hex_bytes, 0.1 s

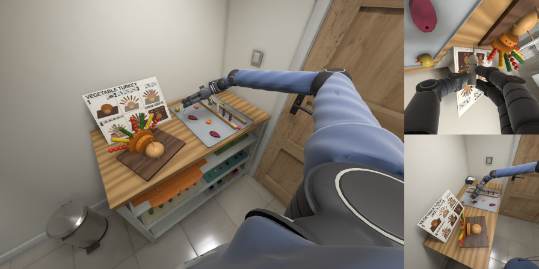R -107 521 829, -89 42 -15, -8 -49 -87, 9, tips 0 -16 176, 15 15 178, -15 15 177. Base. Camera 665, 0 69 72, 100 0 0

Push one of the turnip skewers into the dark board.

84A8B38C980E7B78F0FFF800800800800800800800800800800800800
